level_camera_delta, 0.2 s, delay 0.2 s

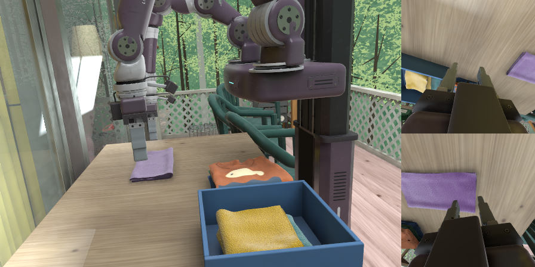R -206 299 1133, 2 98 -17, -23 18 96, 45. L -151 203 651, 0 100 1, -23 -1 97, 49. Base. Camera 373, -2 26 97, 100 8 0

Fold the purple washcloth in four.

R509504499497518497500 L513495473500518501503 B500500500
